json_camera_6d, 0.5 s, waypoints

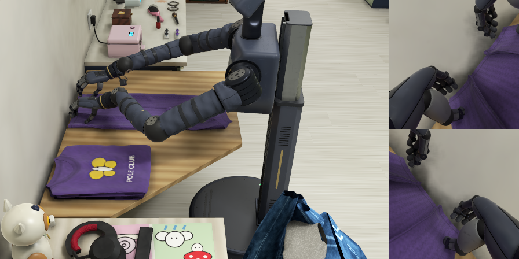R -486 -158 2148, -49 70 52, -82 -17 -55, 40, tips 15 19 124, 21 74 125, 4 74 125, -12 75 122, -27 76 109. L -476 -50 1994, -49 74 46, 83 56 -1, 40, tips 15 -19 124, 21 -74 126, 4 -74 125, -12 -75 121, -27 -76 110. Base. Camera 1859, 2 -82 -57
{"right": {"position": [-0.486, -0.158, 2.148], "rotation": [0.300, 0.695, -0.654, -0.818, -0.165, -0.552], "gripper": 0.040, "thumb": [0.015, 0.019, 0.124], "index": [0.021, 0.074, 0.125], "middle": [0.004, 0.074, 0.125], "ring": [-0.012, 0.075, 0.122], "little": [-0.027, 0.076, 0.109]}, "left": {"position": [-0.476, -0.050, 1.994], "rotation": [0.267, -0.377, 0.887, 0.831, 0.556, -0.013], "gripper": 0.040, "thumb": [0.015, -0.019, 0.124], "index": [0.021, -0.074, 0.126], "middle": [0.004, -0.074, 0.125], "ring": [-0.012, -0.075, 0.121], "little": [-0.027, -0.076, 0.110]}, "base": [0.000, 0.000, 0.000]}

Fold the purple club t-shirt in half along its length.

{"right": {"position": [-0.485, -0.155, 2.149], "rotation": [0.308, 0.687, -0.658, -0.835, -0.136, -0.533], "gripper": 0.040, "thumb": [0.015, 0.019, 0.124], "index": [0.021, 0.074, 0.125], "middle": [0.004, 0.075, 0.125], "ring": [-0.012, 0.075, 0.122], "little": [-0.027, 0.077, 0.109]}, "left": {"position": [-0.474, -0.048, 1.996], "rotation": [0.274, -0.385, 0.881, 0.848, 0.529, -0.032], "gripper": 0.040, "thumb": [0.015, -0.020, 0.124], "index": [0.021, -0.074, 0.126], "middle": [0.004, -0.074, 0.125], "ring": [-0.012, -0.075, 0.121], "little": [-0.027, -0.077, 0.110]}, "base": [0.000, 0.000, 0.000]}
